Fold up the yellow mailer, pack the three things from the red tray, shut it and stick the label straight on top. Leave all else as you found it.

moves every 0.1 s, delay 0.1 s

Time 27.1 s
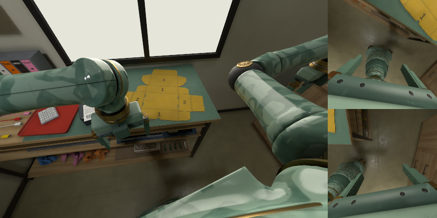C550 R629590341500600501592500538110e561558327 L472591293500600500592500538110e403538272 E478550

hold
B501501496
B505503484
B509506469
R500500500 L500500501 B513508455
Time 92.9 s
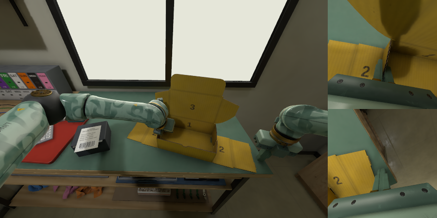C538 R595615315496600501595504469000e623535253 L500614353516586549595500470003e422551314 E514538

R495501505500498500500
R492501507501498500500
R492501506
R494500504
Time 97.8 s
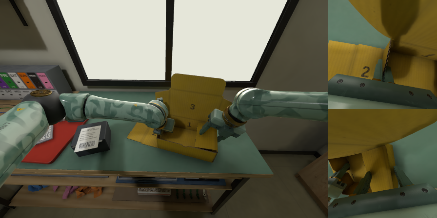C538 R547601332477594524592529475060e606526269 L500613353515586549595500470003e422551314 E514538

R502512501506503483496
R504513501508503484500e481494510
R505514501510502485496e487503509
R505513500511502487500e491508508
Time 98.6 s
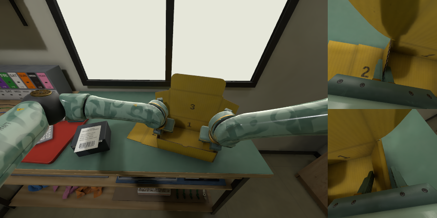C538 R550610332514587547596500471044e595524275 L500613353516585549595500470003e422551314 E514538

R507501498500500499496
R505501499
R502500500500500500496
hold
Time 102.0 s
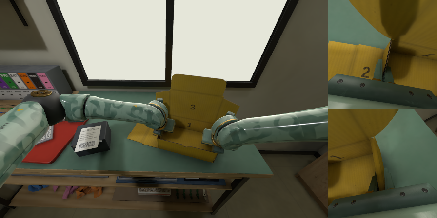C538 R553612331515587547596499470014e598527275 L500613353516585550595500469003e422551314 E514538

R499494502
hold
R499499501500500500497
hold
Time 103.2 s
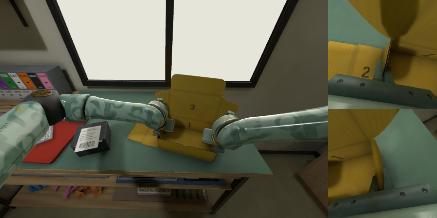C538 R553611332515587548596499471009e598528275 L500614354516585550595500469003e422552314 E514538

R498520501
R498520501500500500509
hold
hold
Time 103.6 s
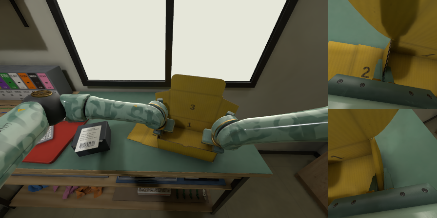C538 R553613332515587547596499471010e598528275 L500614354516585550595500469003e422552315 E514538

hold
R499515502502500500500
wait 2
R499512502 L499508501502500499521
R499510502 L499505501
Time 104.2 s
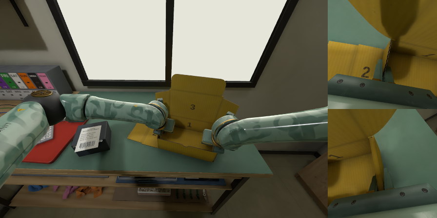C538 R553613331515587546596499471010e598528275 L500614354516585550595500469003e422552315 E514538

R499508502 L499500500
R500505502502501499490 L498493501
L497480498
R500504502 L495470496499500500500
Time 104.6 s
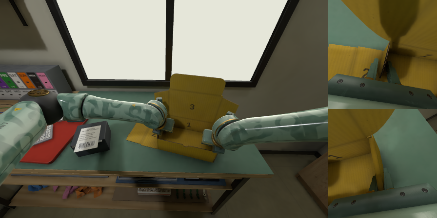C538 R553612330514588546596499472009e599528274 L500611353516585551595500469024e421551313 E514538

L495470495493500502500e498475500
L497475494487500503500
L499479494484500503500
L500480494483500504500
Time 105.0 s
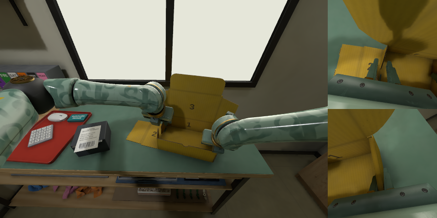C538 R553613331514588546596499472009e599528274 L498599350514591540595498470024e420542313 E514538

L500481494482500504500
L498482494482500504500
L489486497483500504500
L477491501485500504476
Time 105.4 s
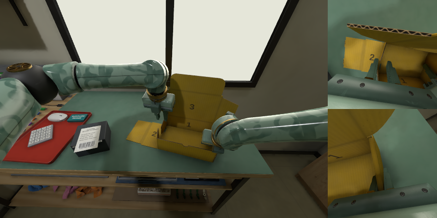C538 R553613331514588546596499472009e598528274 L497590348509598515595496470024e424535314 E514538

L465501506488500503500
L458510511492500502500
L457520513496500501500
L460528513
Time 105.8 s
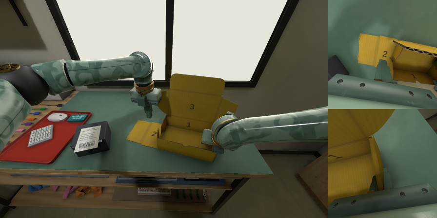C538 R553613331514588546596499471009e598528274 L482592351506600499596494471000e419535313 E514538

L462531514
L462532514
L462532514
L464530513
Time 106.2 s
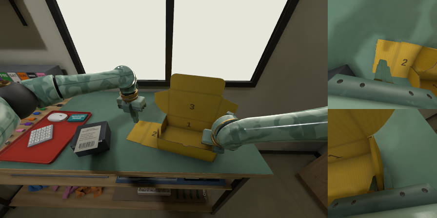C538 R553613331514588546596499471009e598528274 L464605357506600499595494471000e409543310 E514538

L478518508
L493506503
hold
hold
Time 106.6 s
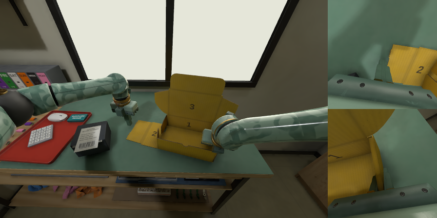C538 R553613331514588546596499471009e598528274 L456612359505600499596495471000e405547308 E514538

L500506497500499500500
L500512494500498500500
L502510494
L505505497500499500500
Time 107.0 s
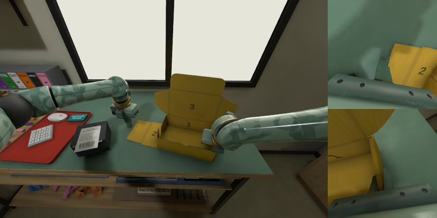C538 R553613331514588546596499471009e598528274 L457615358505600499596495473000e404548307 E514538

L506502498
L506501498
hold
hold
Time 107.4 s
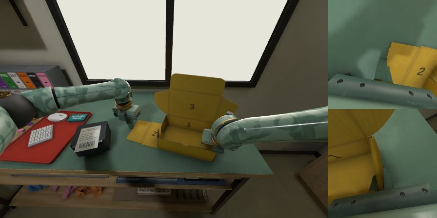C538 R553613331514588546596499471009e598528274 L459616357505600499596495473000e405549308 E514538

L503496499499500499500
L505491498498500497500
L507487497497500491500
L509485497495500485500
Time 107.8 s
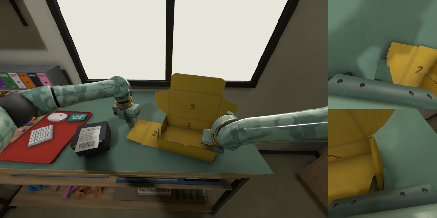C538 R553613331515588546596499471009e599528274 L459613357508600498596492473000e405548308 E514538

L510487497494501482500
L510490497494501481500
L511492497495500481500
L511494496495500481500
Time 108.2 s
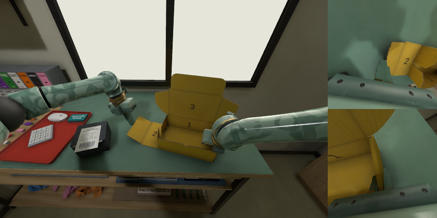C538 R553613331515588546596499471009e599528274 L462608356532594490591466475000e401550305 E514538

L512494496494500481500
L512495496494500482500
R499504502 L509498497496500488500
hold
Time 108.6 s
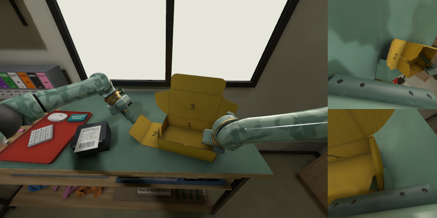C538 R553613331515588546596499471009e599528274 L464605356555582485579443478000e397554303 E514538

hold
hold
L499501500500501501500
L493500501501501504500
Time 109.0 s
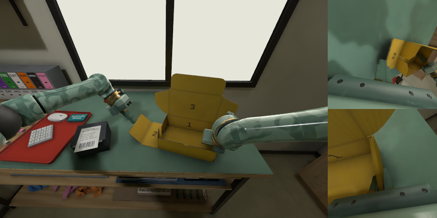C538 R553613331514588546596499471009e599528274 L465604356556581484578441478000e397554302 E514538

L489503503502500509500
L488508504504500513500
L490513503505500516500e504491504
L492516502505500517500
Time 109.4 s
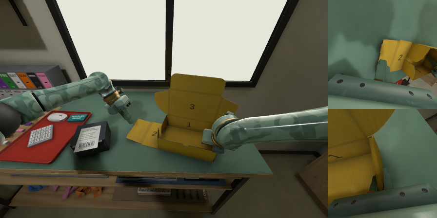C538 R553613331514588546596499472009e599528274 L460607357544589487586455476000e397553303 E514538

L494516502505500517500
L495515502504500516500
L498510501503500510500
hold
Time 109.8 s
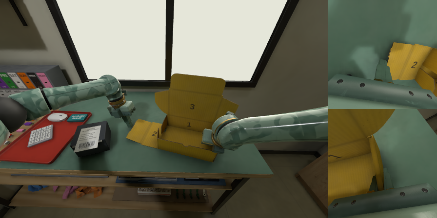C538 R553613331514588546596499472009e598528274 L458613357521597493594478473000e401550305 E514538

hold
hold
L502502499500500501500
L504504498
L505503498
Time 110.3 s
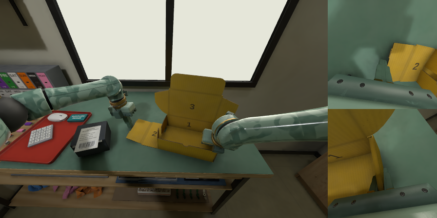C538 R553613331514588546596499472009e599528274 L458614357520598494594480474000e401550305 E514538

L506500498499500499500
L506495499499500496500
L507490498498500493500
L508489497497500489500
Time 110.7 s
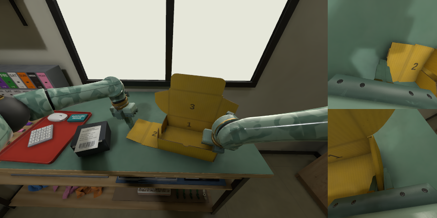C538 R553613331514588546596499471009e599528274 L460614357521597494594478474000e402550306 E514538

L509489497496500485500
L510490497495500483500
L511490497495501483500
L511491497495501483500
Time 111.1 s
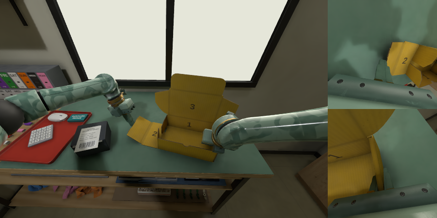C538 R553613331514588546596499472009e599528274 L462609356540591489588459476000e399552304 E514538

L509492498495500484500
L505495499497500490500
hold
L501499499500500499500
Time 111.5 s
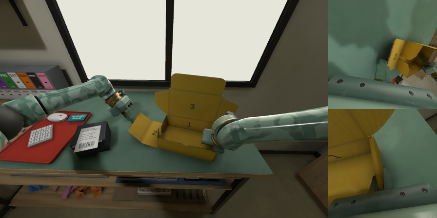C538 R553613331515588546596499471009e599528274 L466606355557580483577440478000e398555302 E514538

hold
hold
L505499499498500493500
L511499498496500486500
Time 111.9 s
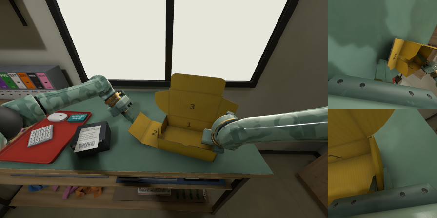C538 R553613331514588546596499471009e599528274 L466605355558580483577440478000e397555302 E514538

L515506496496500487500
L517512495497500491500
L517504495
L521492493499500498540
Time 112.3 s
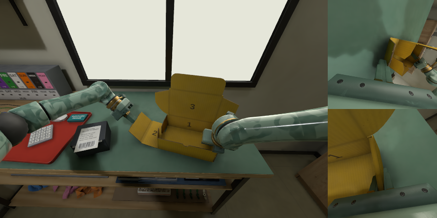C538 R553613331515588546596499471009e599528274 L470608354570568480566427482000e398560302 E514538

L524483492500501499540e504492505
L522481493500501500536
L524483493500500500500
L526487492500500500504
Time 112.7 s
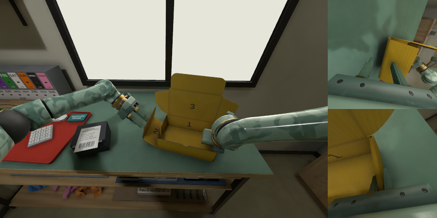C538 R553613331515588546596499471009e599528274 L479602351571567480564426482048e400558303 E514538

L528490492
L529492492500500500507
L529493492500500501500
L528495492500500502506
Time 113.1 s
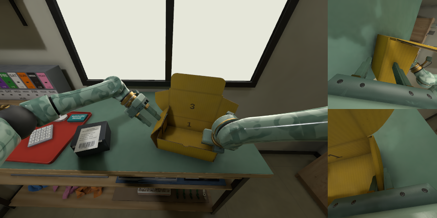C538 R553613331514588546596499471009e598528274 L491597348572567480564426482059e404557306 E514538

L524498493501500504500
L519501494503500508500
L512505496505500512500
L507509498506500515500e515482508
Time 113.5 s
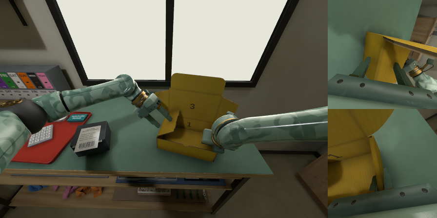C538 R553613331515588546596499471009e599528274 L501596345567572481570431481065e410555309 E514538

L504510500508499516500
L503509500510498516500
L501509500512497515500
L501508501512497514496
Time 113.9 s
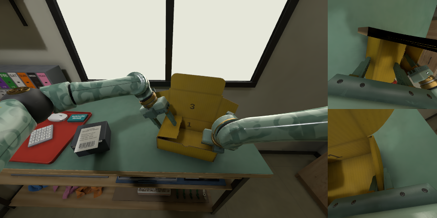C538 R553613331515588546596499471009e598528274 L504600345548587492584451475065e416547312 E514538

L500508502513498513500
L499509502513498513493
L498510502514497512500
L498511502515497511490
